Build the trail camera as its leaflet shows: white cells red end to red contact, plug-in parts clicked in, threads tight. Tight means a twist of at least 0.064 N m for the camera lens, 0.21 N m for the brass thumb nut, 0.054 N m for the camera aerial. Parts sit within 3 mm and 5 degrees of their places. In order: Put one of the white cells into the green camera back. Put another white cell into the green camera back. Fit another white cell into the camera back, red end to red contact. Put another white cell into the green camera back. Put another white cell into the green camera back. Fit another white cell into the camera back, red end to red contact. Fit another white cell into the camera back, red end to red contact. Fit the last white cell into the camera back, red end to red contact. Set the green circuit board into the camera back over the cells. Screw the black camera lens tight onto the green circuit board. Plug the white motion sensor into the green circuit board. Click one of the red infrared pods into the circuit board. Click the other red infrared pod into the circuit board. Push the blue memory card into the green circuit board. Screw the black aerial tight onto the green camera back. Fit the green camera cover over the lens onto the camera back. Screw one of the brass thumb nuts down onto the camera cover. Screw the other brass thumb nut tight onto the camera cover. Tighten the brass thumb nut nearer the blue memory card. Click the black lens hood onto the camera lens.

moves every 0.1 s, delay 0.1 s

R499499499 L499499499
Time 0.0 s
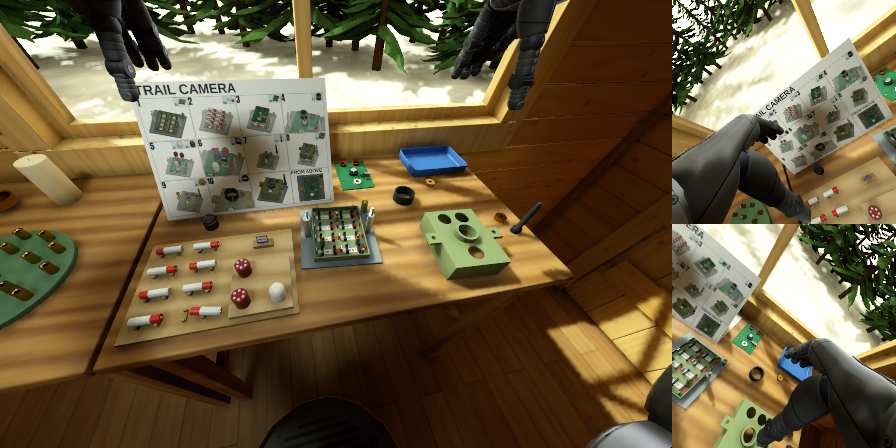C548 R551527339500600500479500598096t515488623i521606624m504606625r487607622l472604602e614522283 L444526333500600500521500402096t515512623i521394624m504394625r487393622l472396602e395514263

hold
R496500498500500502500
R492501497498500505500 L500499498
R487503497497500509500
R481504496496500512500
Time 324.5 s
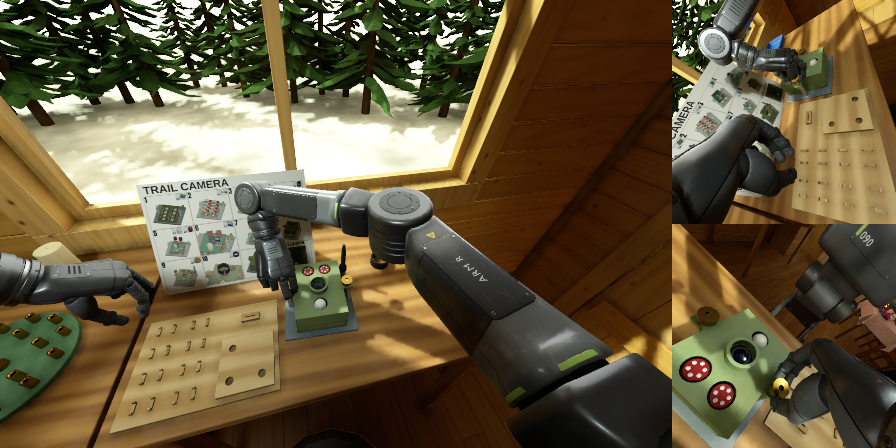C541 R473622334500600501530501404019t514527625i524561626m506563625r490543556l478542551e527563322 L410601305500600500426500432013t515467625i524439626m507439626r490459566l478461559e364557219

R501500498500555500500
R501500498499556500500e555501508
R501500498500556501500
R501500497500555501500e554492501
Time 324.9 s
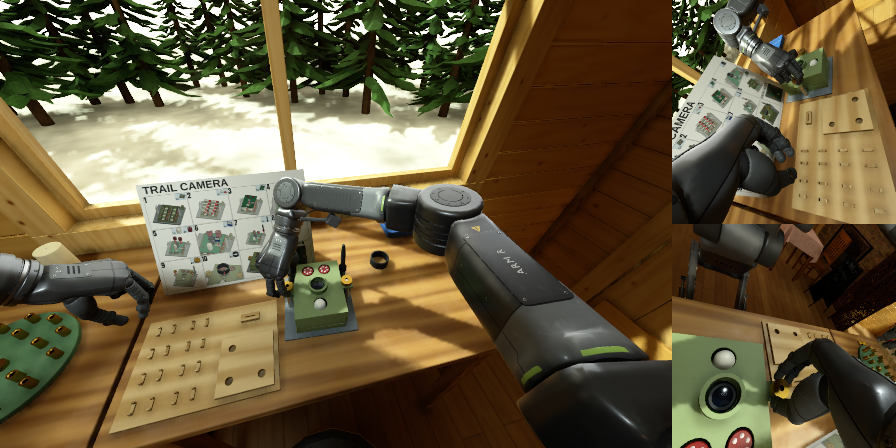C541 R472622334501600500452501413019t514527625i524561626m506563625r490543556l478542551e547564326 L410601305500600500426500432013t515467625i524439626m507439626r490459566l478461559e363557219

R500500497500554501500
R500499498500548501500t504515496i499492497m500495498e533476497
R500500498500542501500e519466497
R500500498500537500500
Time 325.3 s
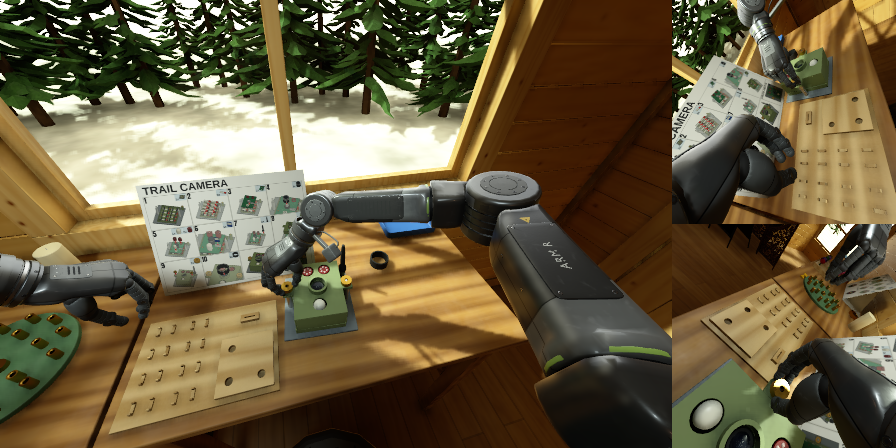C541 R472622334501600500405501468019t513527625i524560626m506563625r490543556l478542551e565558326 L410601305500600500426500432013t515467625i524439626m507439626r490459566l478461559e363557219

R500500498500532500500
R501500497500527500500
R501499497500525500500e491469495
R501500497500525500500t506516496e495487498
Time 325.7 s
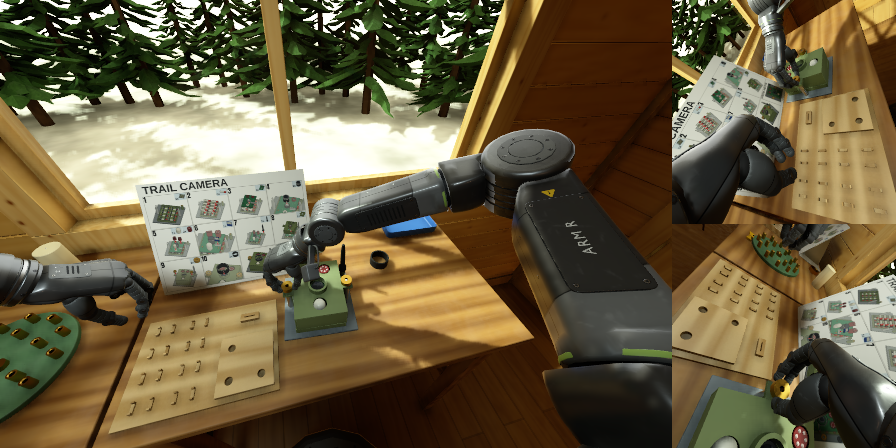C541 R472622334501600500401501513019t512527625i524560625m506563625r490543556l478542551e566542324 L410601305500600500426500432013t515467625i524439626m507439626r490459566l478461559e363557219

R501500496500528500500e503513503
R500500497501533500500e504531505
R500500498501538500500 Le500501500
R500499499501544500500t508515496m500493497
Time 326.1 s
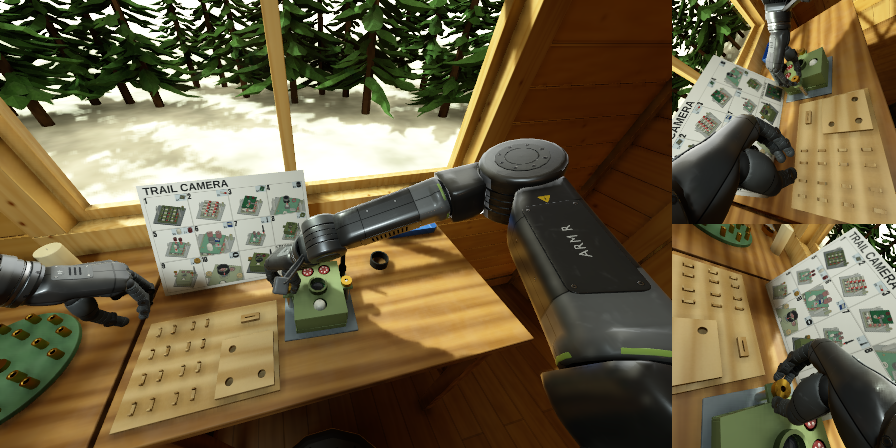C541 R471623334501600499416501555019t512528624i524560625m506564625r490543556l478542551e566546325 L410602305499600500426500432013t515467625i524439626m507439626r490459566l478461559e363558219

R500500499501551500500
R500499499501554500500
R499499499501555500500e451509500
R500499499500556499500e448507497
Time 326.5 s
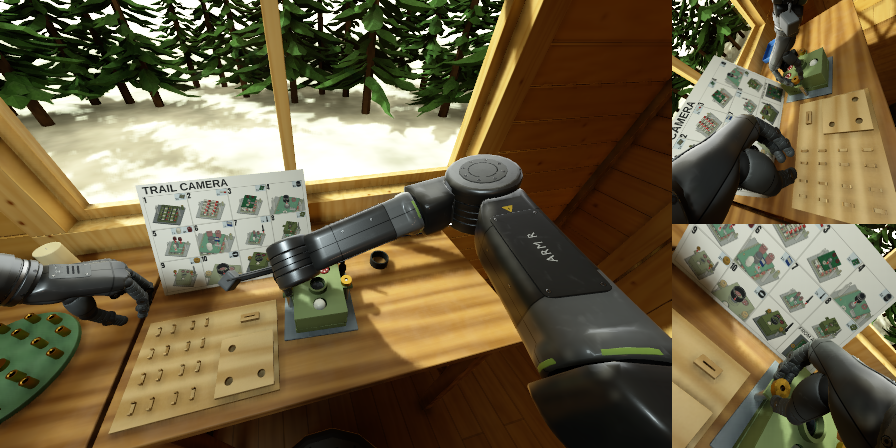C541 R472622335500600499474501597019t514528624i524560625m506564625r490543556l478542551e556552327 L410601305500600500426500432013t515467625i524439626m507439626r490459566l478461559e363557219

R500499499500555499500e450504494
R500499499501554499500
R500499499501555499500e460515491
R500499499500556499500
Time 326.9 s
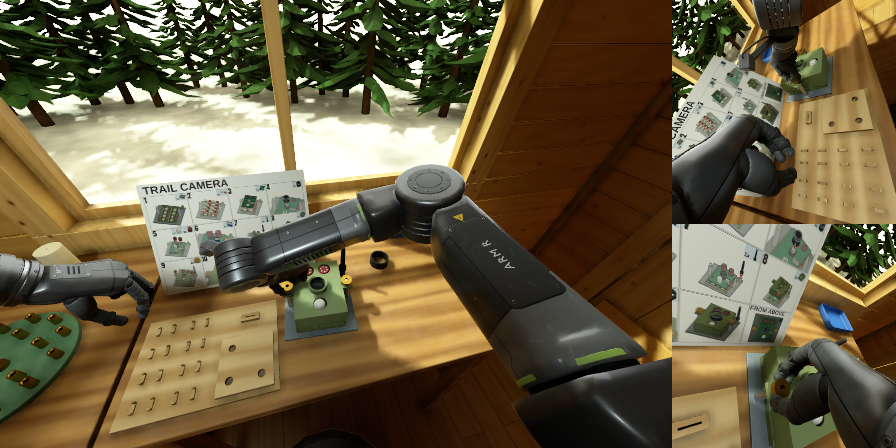C541 R472623335499600500553501585019t515528624i524561626m507564625r490543556l478542551e537555325 L410601305499600500426500432013t515467625i524439626m507439626r490459566l478461559e363557219

R501499499500554499500t504514497e470517490
R501499499500540499500e479507492
R500499499500523500500e487499495
R500499499500514500500
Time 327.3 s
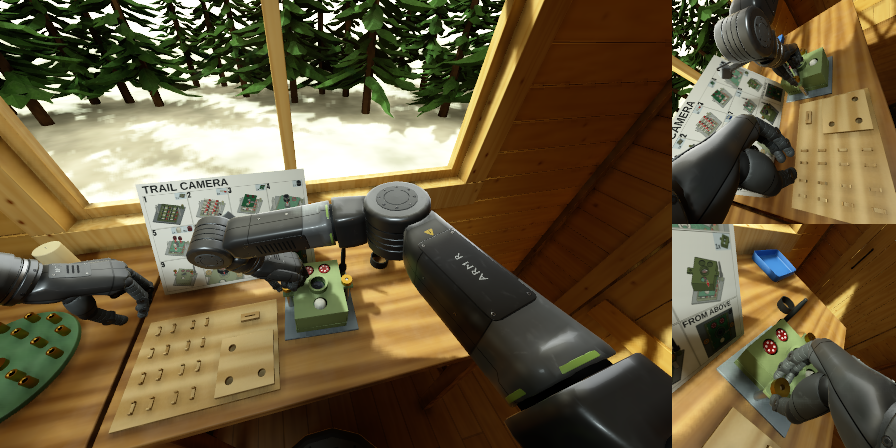C541 R472622335500600499594500534019t515529625i524561626m507564625r490543556l478542551e525561321 L410601305500600500426500432013t515467625i524439626m507439626r490459566l478461559e364557219

R501499499500512500500e493497497
R501499499500511500500
R500499499500511500500t502513496e493497497
R500500499500511500500e491491496
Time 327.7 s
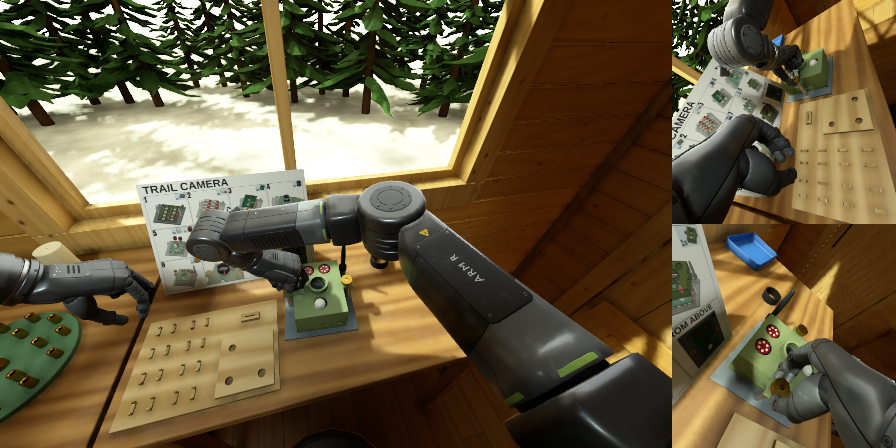C541 R473622335500600500598501517019t516529625i524562626m507564625r490543556l478542551e523560321 L410601305499600500426500432013t515467625i524439626m507439626r490459566l478461559e363557219

R500500498500511500500e488478494
R500501496499510499500e478460487
R501500498500509500500e475452481 Le499501499
R501499500500507501500t500513497i498490497e483468486
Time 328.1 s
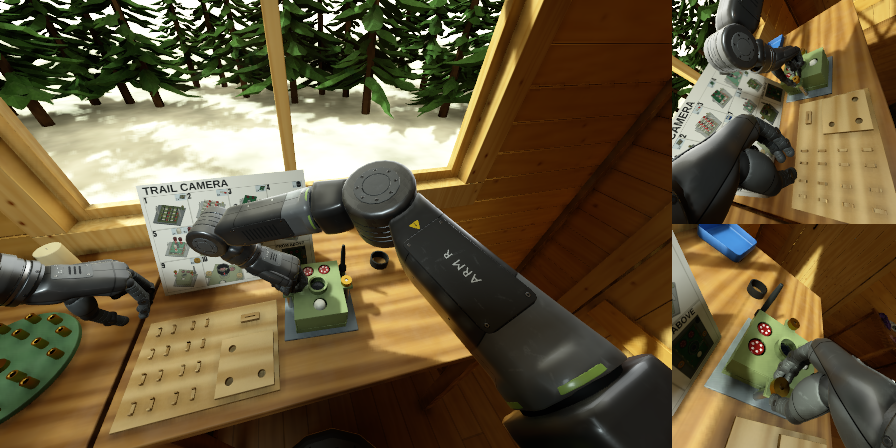C541 R472623334501600500600499502019t517529624i524562626m507564625r490543556l478542551e518551318 L410601305499600500426499432013t515467625i524439626m507439626r490459566l478461559e363557219

R501499500
hold
R501499499500499500500
hold
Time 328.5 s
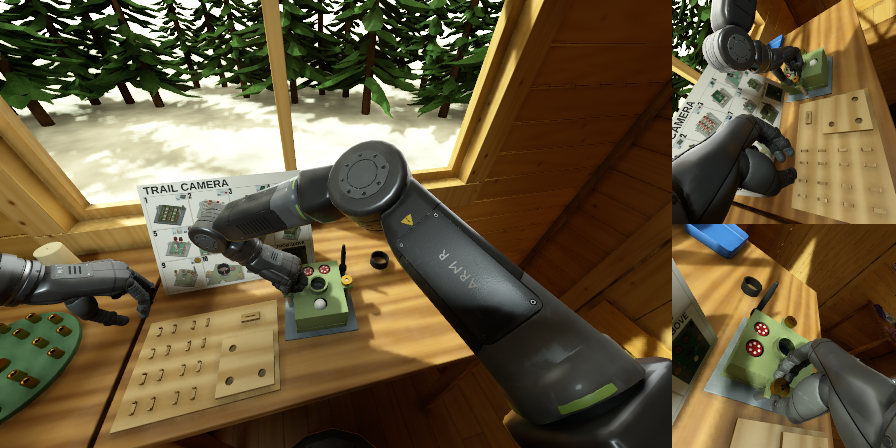C541 R473623335499600500600501497019t516529625i524561626m507564625r490543556l478542551e514543315 L410601305499600500426500432013t515467625i524439626m507439626r490459566l478461559e363557219

hold
Rt500509498i499494499m500496499
R501500499500497500500t500502500i500499500m500499500e500506502
R501500499500485500500t500499500i500501500m500501500e507508506
R501500498500471500500t500498500e515509510
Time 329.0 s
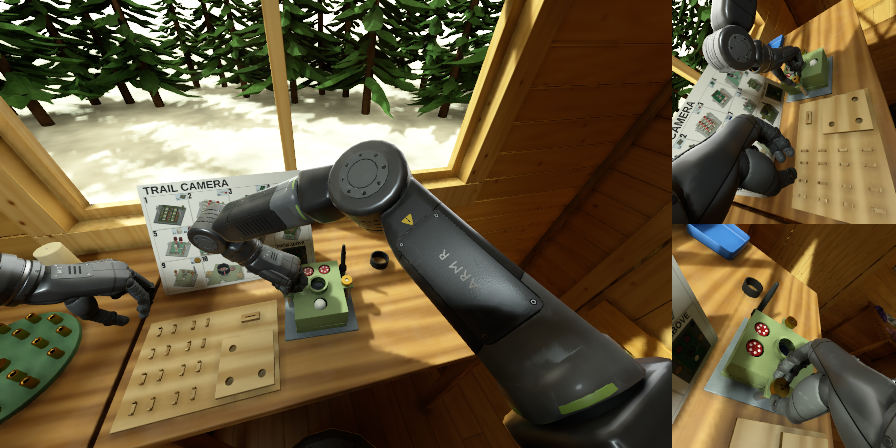C541 R473623335500600500600500499020t516528625i525562626m507564625r490543556l478542551e514543315 L410601305500600500426500432013t515467625i524439626m507439626r490459566l478461559e364557219

R501500498499457500500t499498500i500501500m500502500e525515515
R501500498499447500500t499498500i500502500m500503500e532523518
R500498499500442501500t500494500i499508499m500507500r500499502l500499501e540523518
R500498499501442501500t500496500i499508498m500505500r500497503l500499504
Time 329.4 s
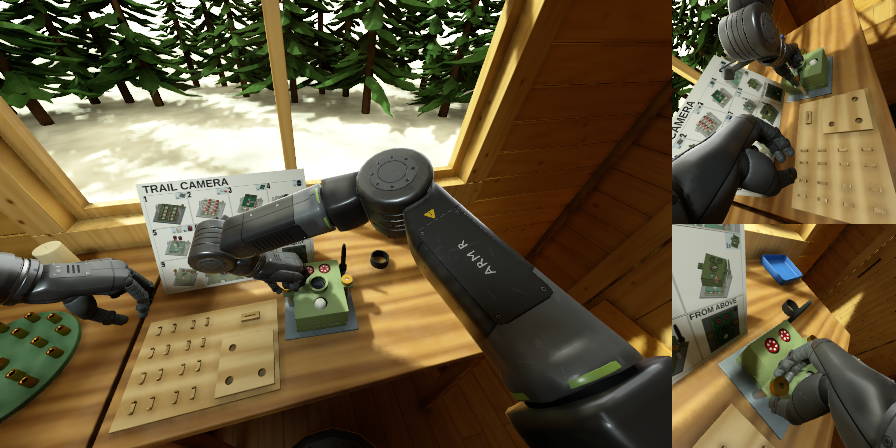C541 R473623334500600499584500554026t516526625i525566627m507567625r490543556l478542551e525549321 L410601305500600500426500432013t515467625i524439626m507439626r490459566l478461559e364557219

R501499500501442501500t499498500i499505499r500498506l500499503e542498511
R501498500501442501500i499501500r500499504l501499505
R501499499500442500500i500499500r500500503
R502499499500442500500i500498500r500500502l501499504e547490502
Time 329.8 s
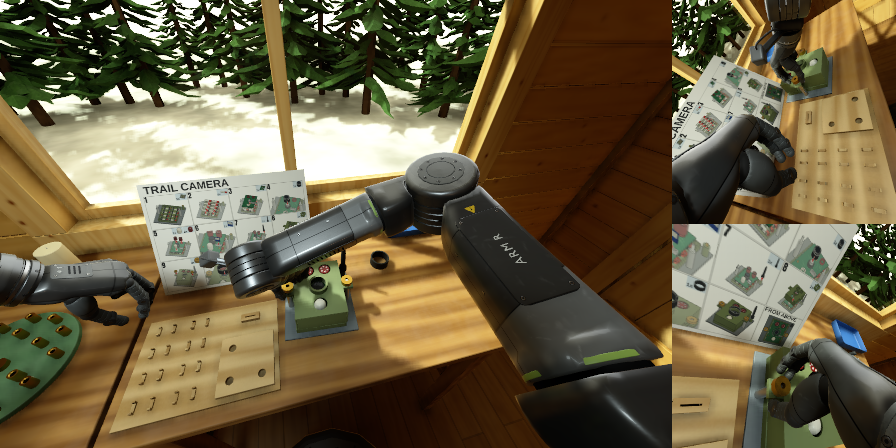C541 R472623334500600499514501599035t515522625i524573625m507572625r490540561l478540555e543550326 L410601305500600500426500432013t515467625i524439626m507439626r490459566l478461559e364557219

R502499500500442500500i500499500r500500502l500500502
R502499500500443501500r500500502e543490497
R502500500500452501500r500500502l500500501
R501499501499461501500r500500502
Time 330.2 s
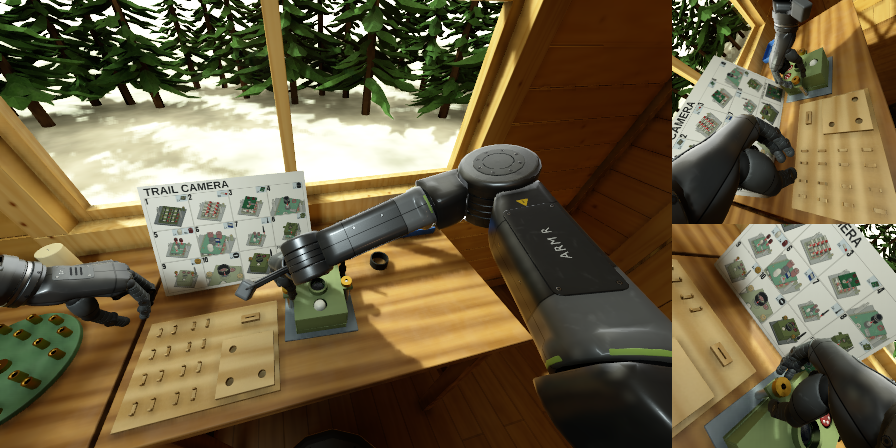C541 R472623334501600500434501576034t515522625i524572625m507572625r490540564l478539559e562547326 L410602305499600500426500432013t515467625i524439626m507439626r490459566l478461559e363557219

R501499501499465500500
R501499501500467501500
R501498501500470501500
R501498501500473501500e506517502
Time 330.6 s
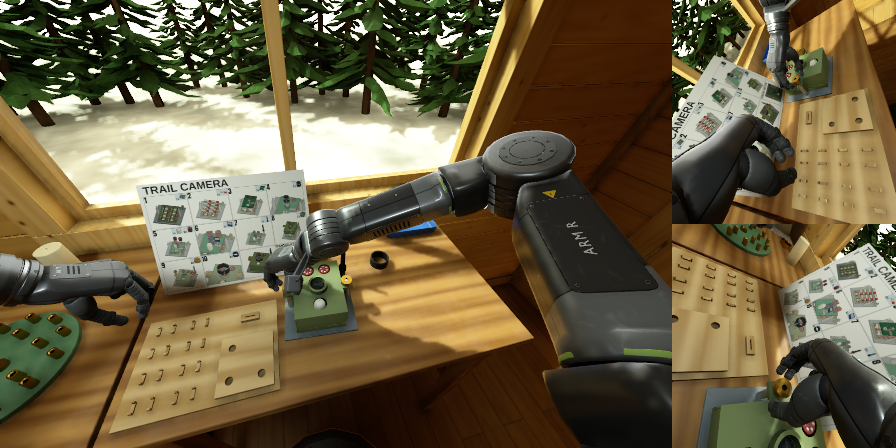C541 R472623334501600500407501536034t515522625i524572625m507572625r490540566l478539560e567542324 L410601305500600500426500432013t515467625i524439626m507439626r490459566l478461559e363557219

R501499500500473500500e507534504
R502500499500470500500e507546503
R501499499500464500500e497553502
R502499500500459500500
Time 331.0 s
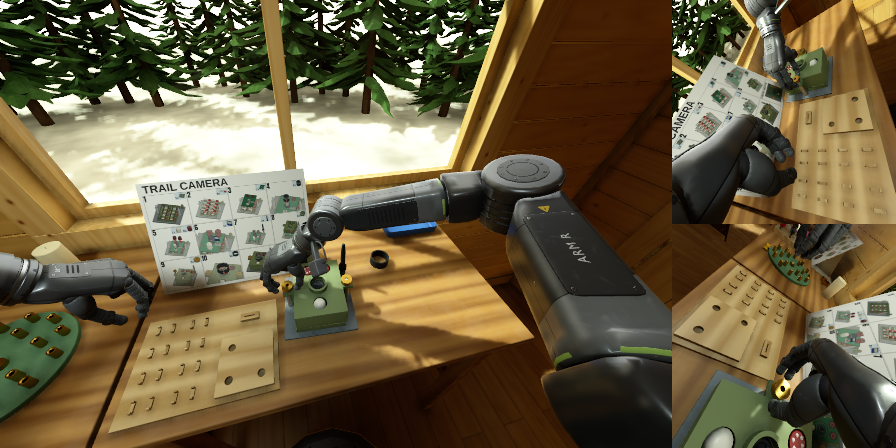C541 R472622334501600500400501490034t515522625i524572625m507572625r490540566l478539560e570554325 L410601305500600500426500432013t515467625i524439626m507439626r490459566l478461559e363557219

R501501500500452500500
R500499500501446501500
R501499499500442501500
R501499499500442500500e441499497
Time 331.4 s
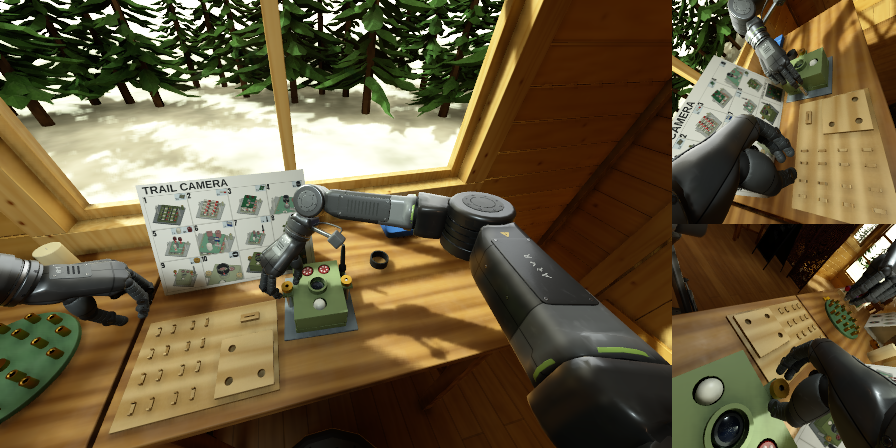C541 R472623334500600500429500430034t515522625i524572625m507572625r490540566l478539560e558568326 L410601305499600500426500432013t515467625i524439626m507439626r490459566l478461559e363557219

R501499499501442500500
R501499499501440500500
R502499500502441499500e446490486
R502498500502441499500
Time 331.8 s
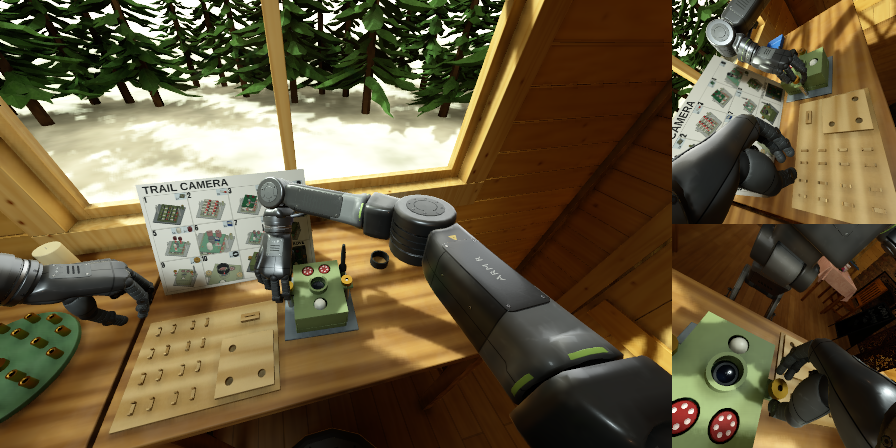C541 R472622334499600499507499400034t515522625i524572625m507572625r490540566l478539560e534568324 L410601305500600500426500432013t515467625i524439626m507439626r490459566l478461559e364557219

R502498500502441499500e464483487
R502499501502442499500e475479490
R502498501501456499500
R502498500501479499500
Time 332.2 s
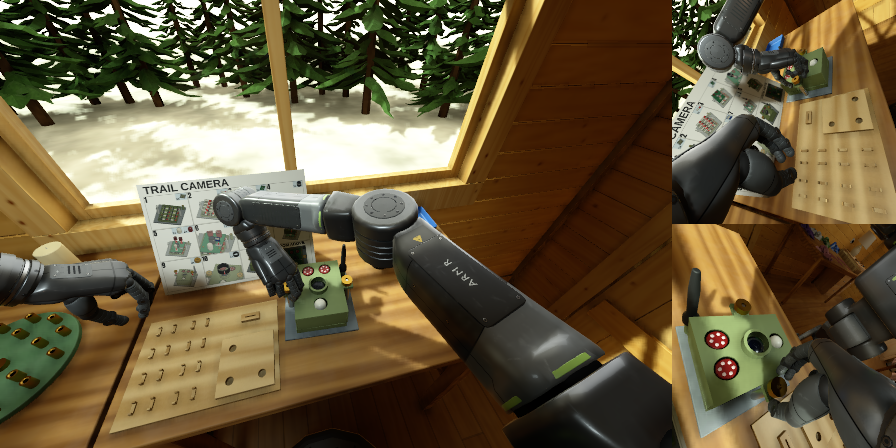C541 R472623334499600500580500440034t515522625i524572625m507572625r490540566l478539560e520561319 L410601305500600500426500432013t515467625i524439626m507439626r490459566l478461559e364557219

R502499500501495500500
hold
Rt500502499m500499500
Rt500507499i500495500m500495500
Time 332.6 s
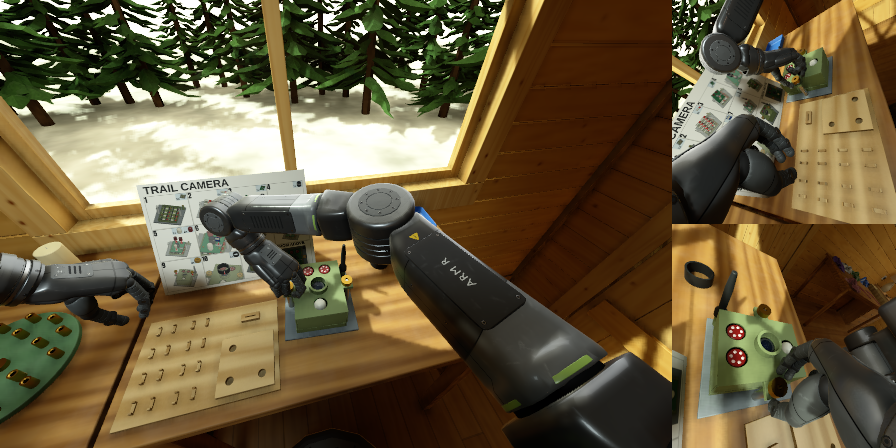C541 R473622334500600500590500456034t515522625i524572625m507572625r490540566l478539560e519560319 L410601305499600500426500432013t515467625i524439626m507439626r490459566l478461559e364557219

R501499499500501500500t500506500
Ri500495500m500495500
Rt500498500i500495500m500495500
Ri500495500m500495500
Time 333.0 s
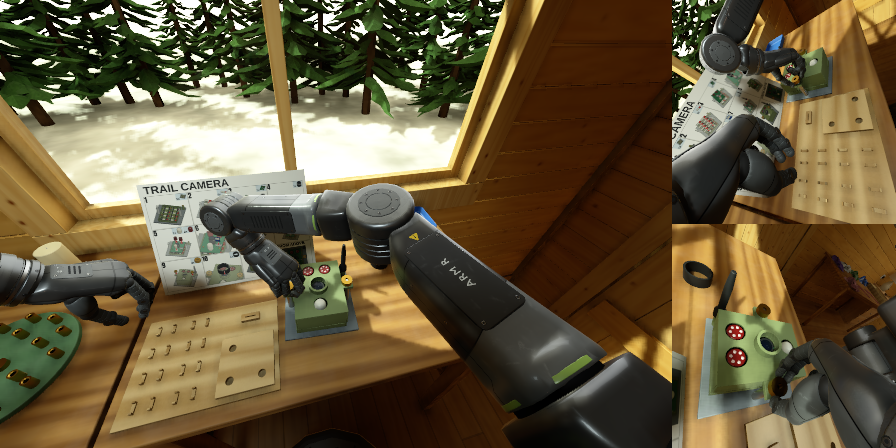C541 R472622334500600500589500455024t515527625i524567625m507566625r490540566l478539560e519560319 L410601305500600500426500432013t515467625i524439626m507439626r490459566l478461559e364557219

Ri500495500m500495500
Ri500501500m500495500
Rt500502500i500498500m500499500
R500499500500509500500t501508499i499496499m499498499r500500499l500500499
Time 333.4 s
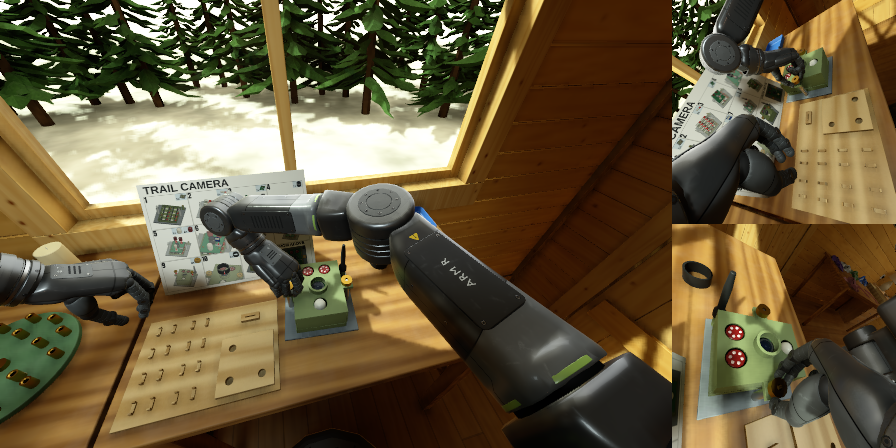C541 R473622334500600500589500455023t515525624i524564626m507561626r490540566l478539560e519560319 L410601305499600500426500432013t515467625i524439626m507439626r490459566l478461559e363557219

R500499500500523500500t501510498i499494498m499496497r500500497l501500497
R501500500500538501500t501507498i499495498e507507504
R501499500501550501500t501507498i499494498r500500497l501501497
R501499500500557500500m500496499r500500497
